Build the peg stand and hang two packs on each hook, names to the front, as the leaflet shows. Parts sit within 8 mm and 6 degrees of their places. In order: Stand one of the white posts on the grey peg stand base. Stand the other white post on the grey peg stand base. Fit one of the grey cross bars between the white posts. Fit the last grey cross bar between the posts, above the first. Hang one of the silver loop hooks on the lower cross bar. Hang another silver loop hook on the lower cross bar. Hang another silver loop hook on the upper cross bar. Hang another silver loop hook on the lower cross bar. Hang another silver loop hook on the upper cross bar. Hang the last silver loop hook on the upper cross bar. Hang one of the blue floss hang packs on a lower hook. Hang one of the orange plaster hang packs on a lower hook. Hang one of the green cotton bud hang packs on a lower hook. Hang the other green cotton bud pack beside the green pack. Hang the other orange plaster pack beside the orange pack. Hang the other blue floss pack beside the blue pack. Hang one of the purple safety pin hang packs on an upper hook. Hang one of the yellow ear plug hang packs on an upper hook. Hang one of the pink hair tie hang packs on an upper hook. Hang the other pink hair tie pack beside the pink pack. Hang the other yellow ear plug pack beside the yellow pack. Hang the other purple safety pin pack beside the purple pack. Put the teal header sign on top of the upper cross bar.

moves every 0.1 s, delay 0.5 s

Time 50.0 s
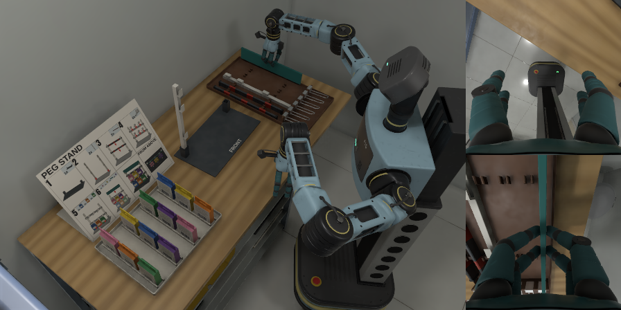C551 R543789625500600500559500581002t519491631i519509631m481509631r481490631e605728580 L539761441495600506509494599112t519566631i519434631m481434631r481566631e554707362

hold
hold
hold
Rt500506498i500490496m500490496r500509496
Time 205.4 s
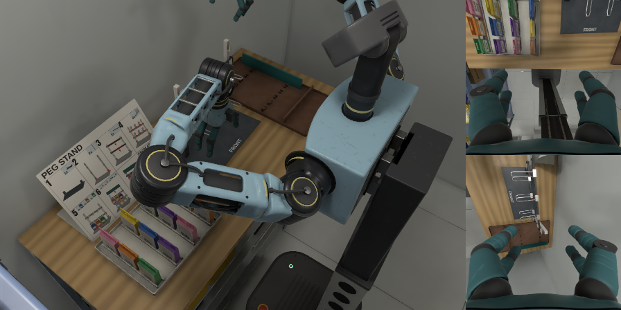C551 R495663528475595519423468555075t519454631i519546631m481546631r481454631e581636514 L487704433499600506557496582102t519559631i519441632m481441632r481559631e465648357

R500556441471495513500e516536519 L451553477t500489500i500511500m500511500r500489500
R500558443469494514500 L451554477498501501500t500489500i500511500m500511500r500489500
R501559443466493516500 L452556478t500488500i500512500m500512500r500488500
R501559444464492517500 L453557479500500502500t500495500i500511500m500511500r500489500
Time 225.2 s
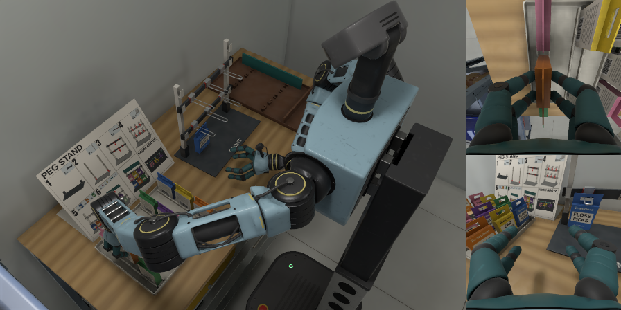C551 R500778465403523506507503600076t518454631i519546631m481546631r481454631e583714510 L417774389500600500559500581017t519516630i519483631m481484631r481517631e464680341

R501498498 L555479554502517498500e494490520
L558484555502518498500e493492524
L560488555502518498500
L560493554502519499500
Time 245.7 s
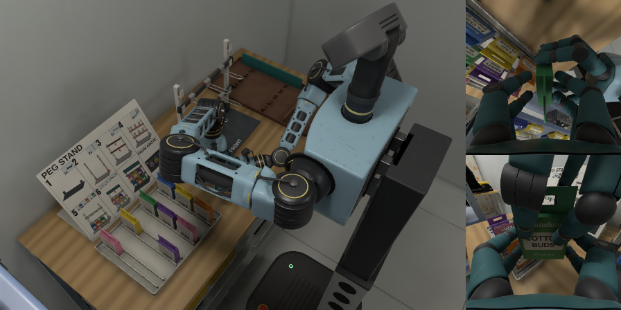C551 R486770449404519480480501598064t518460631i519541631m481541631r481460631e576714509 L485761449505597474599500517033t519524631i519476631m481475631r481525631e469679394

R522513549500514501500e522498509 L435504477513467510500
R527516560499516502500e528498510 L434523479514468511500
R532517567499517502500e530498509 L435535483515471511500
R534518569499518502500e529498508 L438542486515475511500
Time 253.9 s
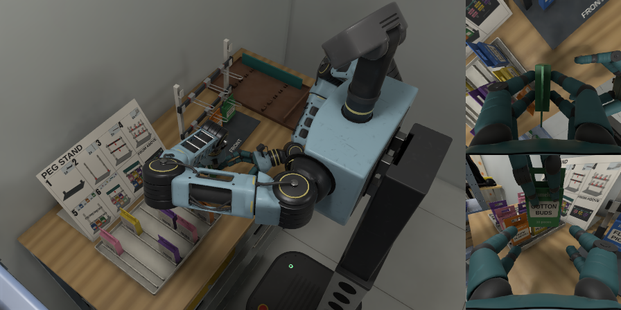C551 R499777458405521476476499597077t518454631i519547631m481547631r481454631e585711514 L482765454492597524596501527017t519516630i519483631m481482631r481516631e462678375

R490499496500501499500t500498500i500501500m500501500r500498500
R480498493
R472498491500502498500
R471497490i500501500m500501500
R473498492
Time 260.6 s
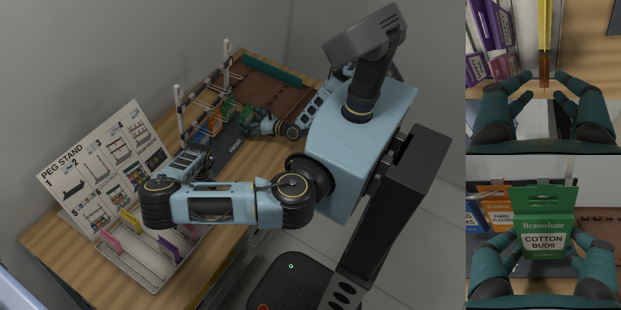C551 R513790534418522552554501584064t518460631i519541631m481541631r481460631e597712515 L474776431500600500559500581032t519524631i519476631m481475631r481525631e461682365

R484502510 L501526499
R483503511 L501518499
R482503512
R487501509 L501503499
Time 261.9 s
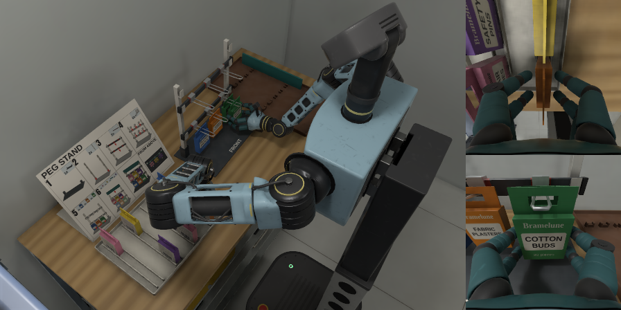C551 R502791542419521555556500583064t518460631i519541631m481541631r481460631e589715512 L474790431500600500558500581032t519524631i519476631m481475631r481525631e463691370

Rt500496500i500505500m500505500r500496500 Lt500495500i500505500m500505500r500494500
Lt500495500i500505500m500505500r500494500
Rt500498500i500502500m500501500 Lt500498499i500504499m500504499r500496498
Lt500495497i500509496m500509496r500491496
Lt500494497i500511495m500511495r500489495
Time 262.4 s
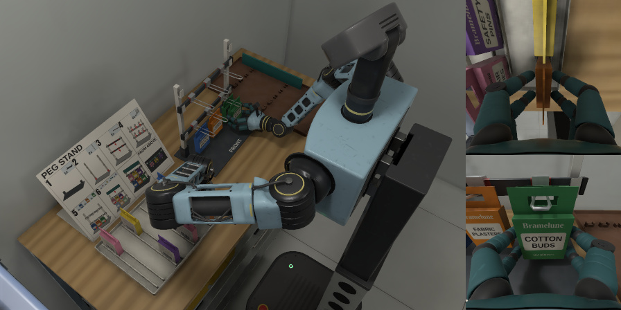C551 R502791542419521555556500583067t518458631i519542631m481542631r481458631e589715512 L474790431500600500558500581023t519520631i519480631m481480631r481520631e463690370

Li500510496m500510496r500490496
Li500509497
hold
R506500496e499499501
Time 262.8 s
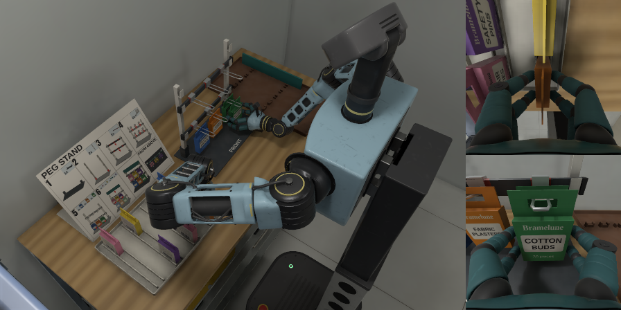C551 R502791542419521555556500583075t518454631i519546631m481546631r481455631e589715512 L474790431500600500558500581019t519517631i519482632m481482632r481517632e463690370

R516500489e506497503
R525499477500499500500e514496505
R530497464500496500500e521495506
R526495450500491500500e521495506
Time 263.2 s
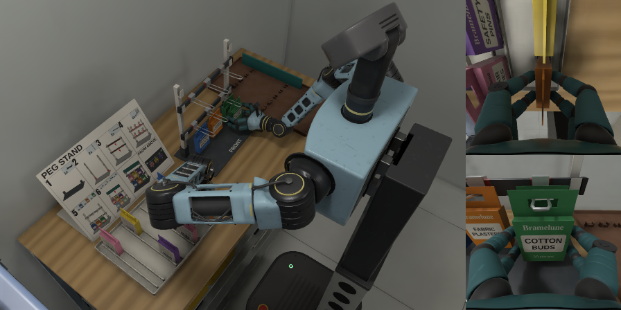C551 R502791542419521555556500583076t518454631i519546631m481546631r481455631e589715512 L474790431500600500558500581017t519516631i519483631m481483631r481516631e463691370

R517491437500485500500e517494505
R507489427500480500500e511494504 L500494499
R497488423500476500500e504494504 L500484499
R490487422500473500500e498495503 L500470499
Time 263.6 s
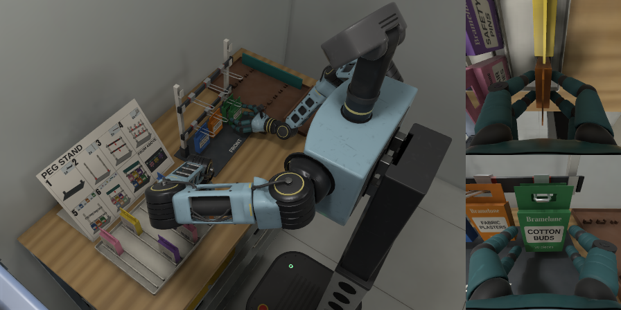C551 R508792536418522554555500584076t518454631i519546631m481546631r481455631e593714513 L474791431501600500558500581017t519516631i519483631m481483631r481516631e463690370

R485487423500471500500e492495503 L500457499
R481486424500469500500e487496502 L500443499
R479486424500469501500e482497501 L501431500
R477486425500469501500e477498500 L507436510502507498500
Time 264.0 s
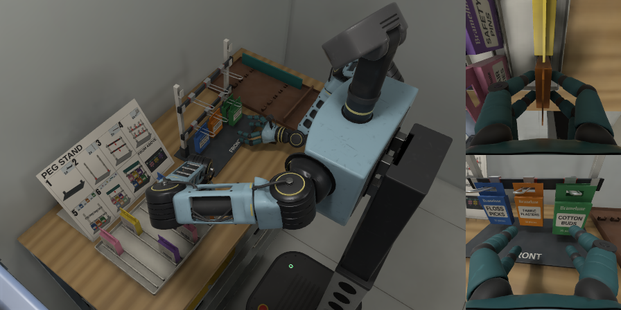C551 R512789514410523537538500592076t518454631i519546631m481546631r481455631e597712515 L474789431500600500558500581017t519516631i519483631m481483631r481516631e463690369

R477486426500471502500e473499498 L518456527504519495500
R480488434500474501500e473500496 L525484545504532495500
R484490446500480501500e477501495 L525508557502542499500
R490493463499486501500e483500496 L520520557500542503500
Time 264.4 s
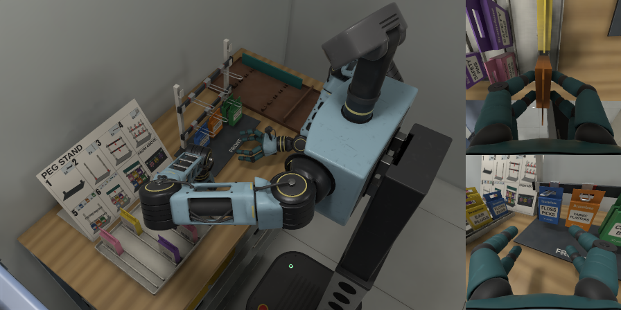C551 R507785492403523511511499599076t518454631i519546631m481546631r481455631e596711515 L474775431500600501558500581017t519516631i519483631m481483631r481516631e461684366

R496496479 L515521548498536505500
L510515533498525504500
L506508517499514503500
hold
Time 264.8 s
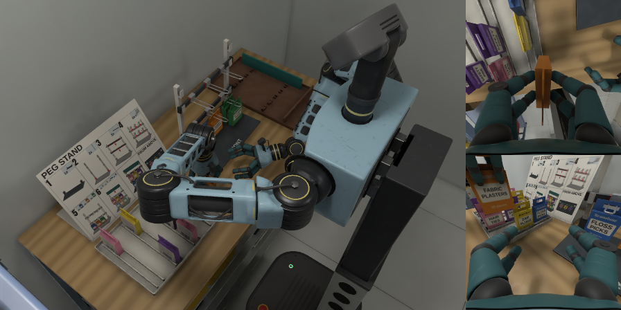C551 R500781468404522481480499598076t518454631i519546631m481546631r481455631e588711515 L479762440505600503575494566017t519516631i519483631m481483631r481516631e461677367

hold
hold
L500500499501500500500
hold
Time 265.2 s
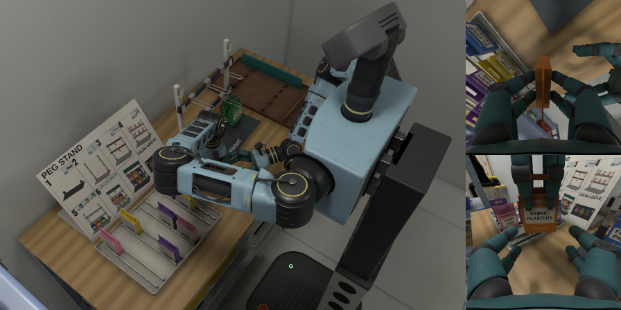C551 R498780461406521472471500596076t518454631i519546631m481546631r481455631e584711514 L483768456501600500595499533017t519516631i519483631m481483631r481516631e466681386

hold
R490497496501500499500t500498501i500502500m500502500r500497500
R480496493
R472495491501499499500t500498500
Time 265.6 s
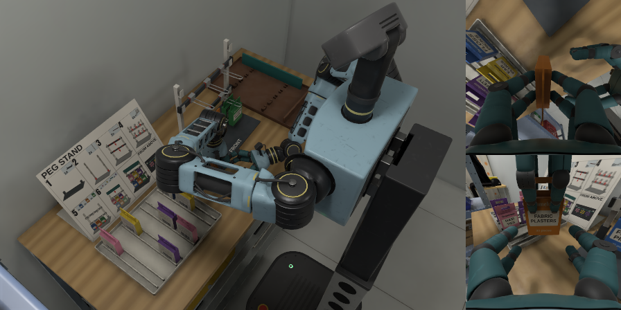C551 R498780461406521472471500596076t518454631i519546631m481546631r481455631e584711514 L484769456500600500595500530017t519516631i519483631m481483631r481516631e467682389

R470496490
R472497491501500499500
R477499492
R485499494
hold
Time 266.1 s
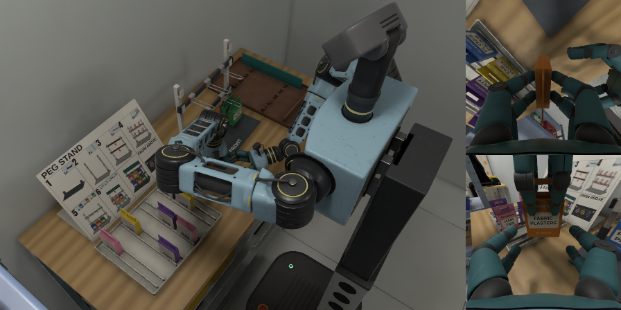C551 R494779460406521472471500596079t518452631i519547631m481547631r481453631e581711513 L484769456500600500595500530017t519516631i519483631m481483631r481516631e467682388

R498499499
hold
hold
Rt500505500i500496500m500496500r500504500
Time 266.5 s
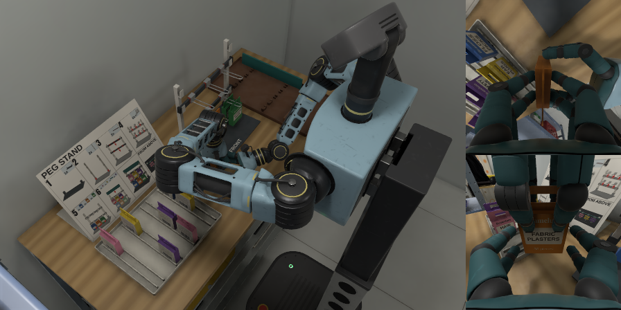C551 R485778457407522472471499596080t518452631i519548631m481547631r481452631e576713510 L483769456500600500595500530017t519516631i519483631m481483631r481516631e467682388

hold
Rt500505500i500496500m500496500r500504500
Rt500505500i500496500m500496500r500504500
Rt500505500i500496500m500496500r500504500
Rt500505500i500496500m500496500r500504500
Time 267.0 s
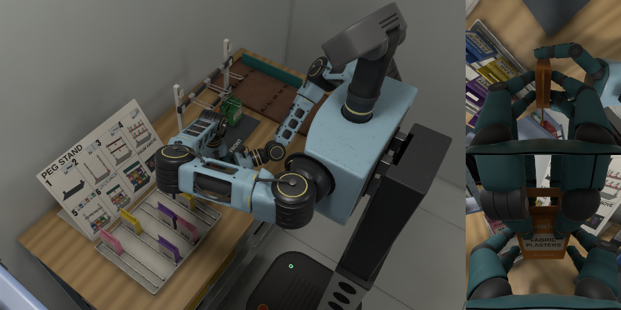C551 R484778457407523472471499596080t518452631i519548631m481547631r481452631e576713510 L483769456500600500595500530017t519516631i519483631m481483631r481516631e467682388

Rt501500500i500495500m500501500r500504500
Rt500499500i500501500m500501500r500504500
Rt500504500i500496500m500495500
Rt500508500i500490500m500489500r500509500
Rt500509499i500488499m500488499r500510499
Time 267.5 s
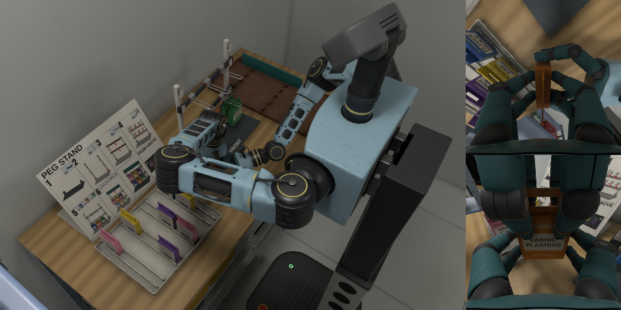C551 R484778457407523472471499596067t518459631i519542631m481542631r481458631e576713510 L483769456500600500595500530017t519516631i519483631m481483631r481516631e467682388

hold
hold
Rt500507500
hold
hold
Lt500497499i500505498m500505498r500495498
Lt500501500i500501500m500501500r500501500
Lt500502500i500498500m500498500r500502500
Lt500504500i500496500m500496500r500504500
Lt500506500i500493500m500493500r500507500
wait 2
Lm500499500
hold
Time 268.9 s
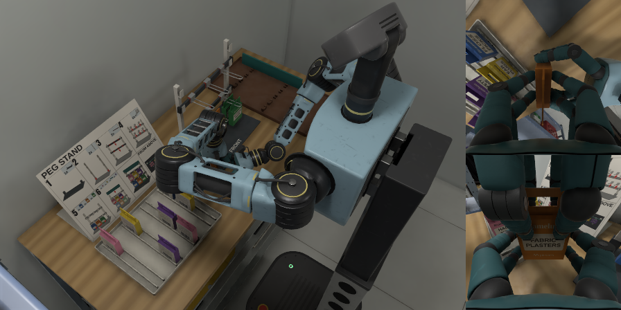C551 R484778457407523472471499596064t519460631i519541631m481541631r481460631e576713510 L483769456500600500595499530021t519518631i519482631m481481631r481518631e467682388

hold
L500491499
L500477499
L496459498500498500500
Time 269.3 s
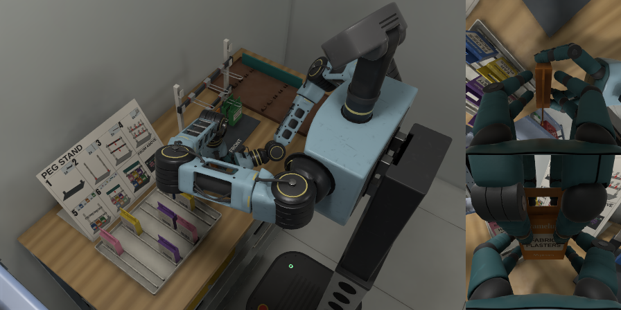C551 R484778457407523472471499596064t519460631i519541631m481541631r481460631e576713510 L483769456500600500595500530033t519524631i519475631m481475631r481525631e467682388

L489445498499496501500
R504502504500502500500 L472450499499488502500
R509505514500506501500e505501501 L450470503500477504500
R517509529500513501500e514503503 L433498505503469506500
R524512544500521500500e523505504 L427522506507466508500
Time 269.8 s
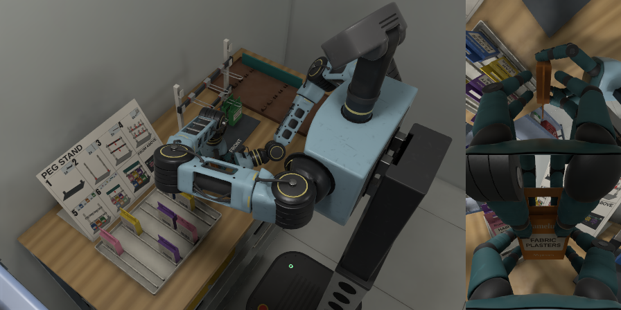C551 R484778457407523472471499596064t519460631i519541631m481541631r481460631e576713510 L483765456500600501595499530033t519524631i519475631m481475631r481525631e466681388

R529513555500528499500e529508503 L430540502511468510500
R531513562500533499500e529509501 L436551497513471511500
R531513565501535500500e525510498 L446551492513477510500
R528513567501535501500e519510495 L458545489512484508500
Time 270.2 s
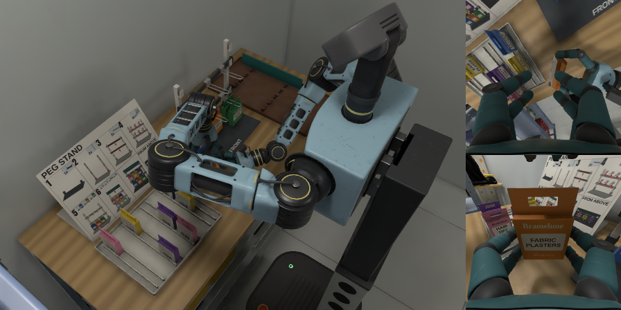C551 R486779459406522475474499597064t519460631i519541631m481541631r481460631e577713510 L473751457498600500589502545033t519524631i519475631m481475631r481525631e464673384

R522513568501534501500e512510494 L472532490509491506500
R514512568501532501500e505510493 L485519493
R507510562501527501500e499508493
R501507551501520501500
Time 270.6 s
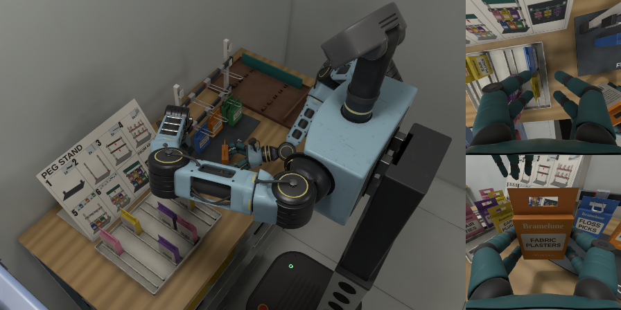C551 R494783478403523505505500600064t519460631i519541631m481541631r481460631e585715511 L450764458487599508567503574033t519524631i519475631m481475631r481525631e464679383

R498504535501513501500
hold
hold
R500499501
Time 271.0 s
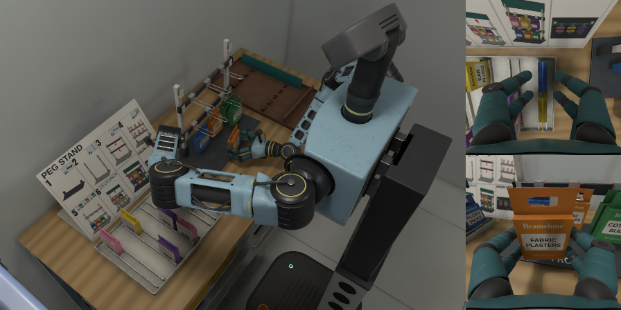C551 R501788504412522543544499590064t519460631i519541631m481541631r481460631e590718509 L440774456480597515559500581033t519524631i519475631m481475631r481525631e464686380

hold
hold
R494500502500501500500 L502510499
R488500505 L502522499
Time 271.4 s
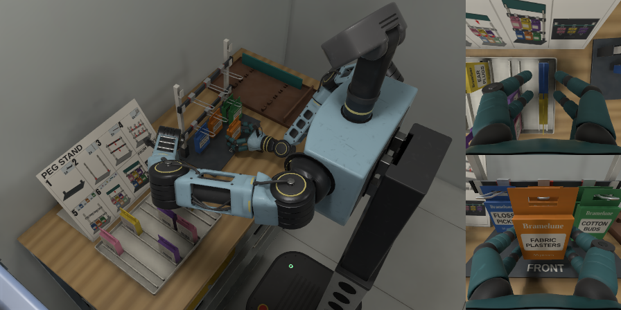C551 R501789513417521552553499585064t519460631i519541631m481541631r481460631e589719508 L440774456479597515559500581033t519524631i519475631m481475631r481525631e464685380

R484500508500502500500 L502531499499500500500
R484501510 L501533499
R484502511 L501532499
R484502512 L501530499
R482503513 L501520499
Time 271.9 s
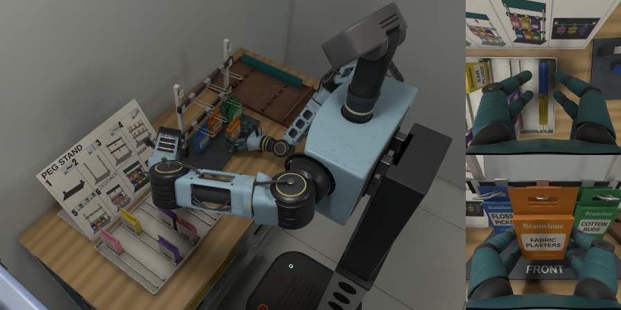C551 R499789514418521553554499584064t519460631i519541631m481541631r481460631e588720508 L440777455479597515559500581033t519524631i519475631m481475631r481525631e465687381

R482503514e483500495
R487502510
hold
R498499501
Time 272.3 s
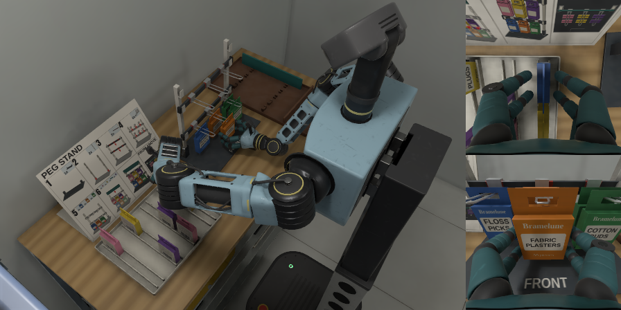C551 R493790518419521554555499583064t519460631i519541631m481541631r481460631e584721506 L440788455480597514559500581033t519524631i519475631m481475631r481525631e468694384

L501499499
hold
hold
Rt500504500i500495500m500495500r500505500 Lt500496500i500505500m500505500r500495500
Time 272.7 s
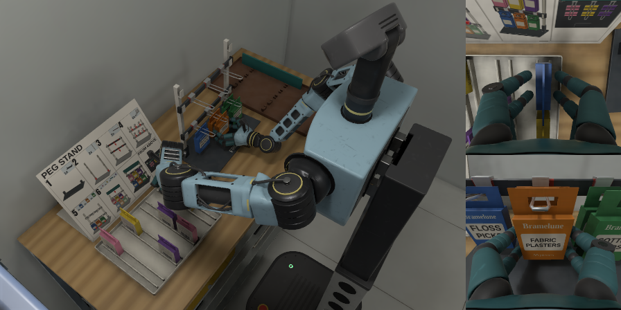C551 R488792522419521554555499583064t519460631i519541631m481541631r481460631e580721505 L440791455479597515559500581033t519524631i519475631m481475631r481525631e469696385

Rt500499500i500499500m500499500r500499500
Rt500498500i500502500m500502500r500498500 Lt500496500m500505500r500495500
Rt500496500i500504500m500504500r500496500 Lt500496500i500505500m500505500r500495500
Rt500496500i500505500m500505500r500496500 Lt500496500i500504500m500505500r500495500
Lt500496500i500504500m500505500r500495500
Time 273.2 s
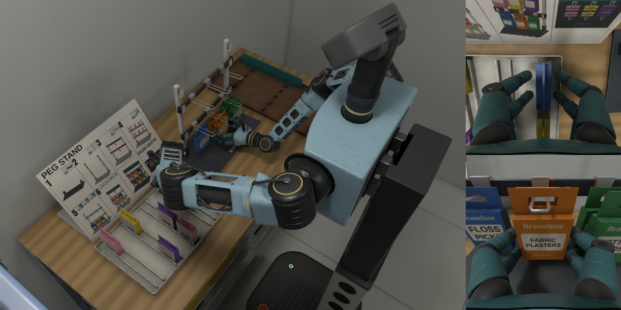C551 R488791522419521554555499583065t519460631i519541631m481541631r481460631e580721505 L440791455479597515559500581031t519523631i519476631m481476631r481524631e469696385

Rt500498500i500502500m500502500 Lt500501500i500501500m500501500r500499500
Lt500497499i500505498m500506498r500494498
Lt500494498i500510497m500511496r500489496
Lm500510496
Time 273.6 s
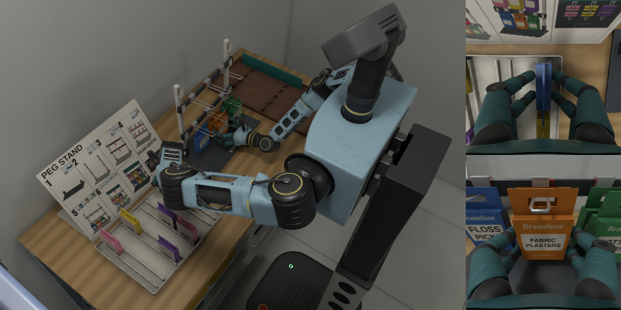C551 R488791522419521554555499583072t519456631i519544631m481544631r481456631e580721505 L440791455479597515559500581021t519518631i519482631m481482631r481518631e469696385

hold
hold
R507499495
R517500489
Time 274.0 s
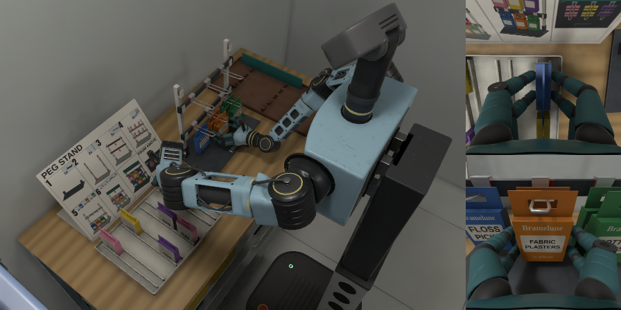C551 R488791522419521554555499583076t519454631i519546631m481546631r481454631e580721505 L440791455479597515559500581018t519517631i519483631m481483631r481517631e469696385

R527499477500498500500
R534497465500495500500e522497508
R532493450500489500500e521495509
R524489437499481500500e517492510
R512485428499473500500e511489511 L501494499
R501483424499466500500e504487511 L501483499
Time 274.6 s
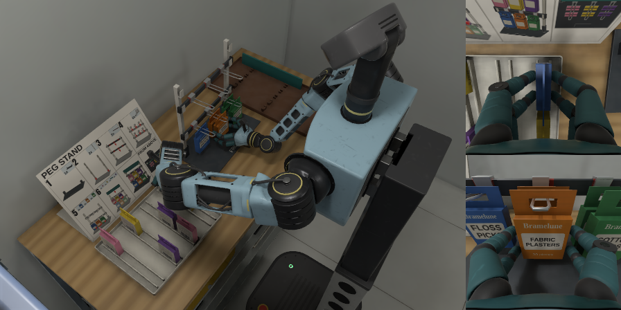C551 R491791520419521554555499583076t519454631i519546631m481546631r481454631e583721506 L440791455479597515559500581018t519517631i519483631m481484631r481517631e469696385

R492481424500463500500e495486510 L500469499
R486481425500461501500e487486509 L500455499
R485483432500464501500 L501441500e487464487
R488486444499471501500 L502428500
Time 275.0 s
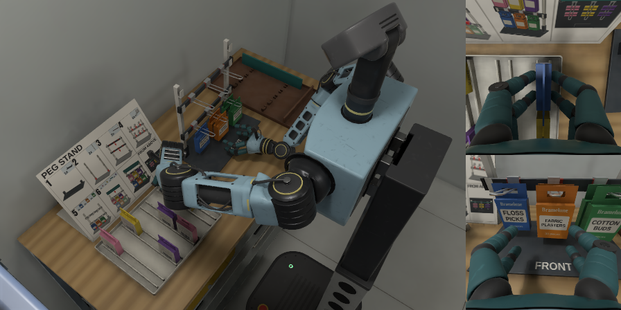C551 R500789503412522542543499590076t519454631i519546631m481546631r481454631e590719509 L440791455479597515559500581018t519517631i519483631m481484631r481517631e469695385

R493490461499480501500 L513427503500507500500
R497495478 L533437509499520499500
L553460514499533499500
R501499497500498500500 L568486516499541499500
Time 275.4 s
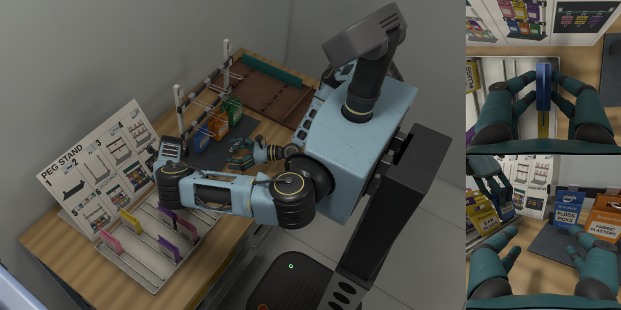C551 R498784481403522510510500600076t519454631i519546631m481546631r481454631e589715511 L440783456479597515559500581018t519517631i519483631m481484631r481517631e466690383

L573511515499542499500
L573529511500539499500
L564537505500533499500
L550535499501525499500
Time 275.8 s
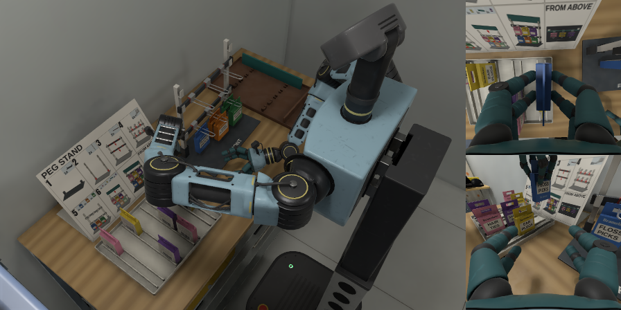C551 R495780465404521484483500599076t519454631i519546631m481546631r481454631e584713512 L446759457481597518568500573018t519517631i519483631m481484631r481517631e462676377

L534527496501516499500
L519515496
L508506497500503500500
Le501498503
